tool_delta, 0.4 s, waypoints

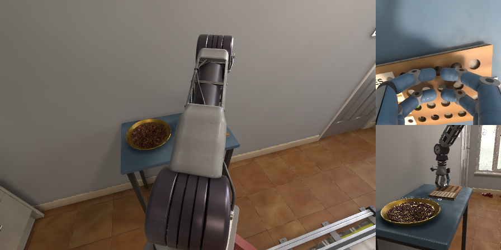R 132 685 773, 0 100 -5, 99 0 11, 5, tips 18 -11 131, 18 11 130, -18 11 131, -18 -11 131. Head -69 42. Camera 707, 0 66 75, 100 0 0

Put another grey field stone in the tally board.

R500500489500500500501t500500500i500500500m500500500r500500500
